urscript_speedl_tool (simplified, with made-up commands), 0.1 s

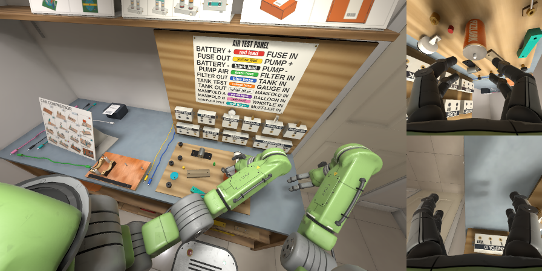R 453 594 241, 8 99 9, -99 6 15, 126, tips 18 -74 147, 18 74 147, -18 74 147, -18 -74 147. L 134 608 345, -40 83 40, -71 0 -71, 63, tips 19 40 146, 18 -40 147, -18 -39 147, -18 40 146. Base. Camera 743, 0 74 67, 100 0 0

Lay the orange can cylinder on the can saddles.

right: speedl(in_tool([0.000, 0.000, 0.000, 0.00, 0.00, 0.00]), a=5)
right: rq_move(0)
right: set_thumb([0.000, 0.000, 0.000])
right: set_index([0.000, 0.000, 0.000])
right: set_middle([0.000, 0.000, 0.000])
right: set_ring([0.000, 0.000, 0.000])
left: speedl(in_tool([0.063, -0.005, 0.036, 0.00, -0.90, -0.02]), a=5)
left: rq_move(127)
left: set_thumb([0.000, 0.000, 0.000])
left: set_index([0.000, 0.000, 0.000])
left: set_middle([0.000, 0.000, 0.000])
left: set_ring([0.000, 0.000, 0.000])
set_base([0.000, 0.000, 0.00])
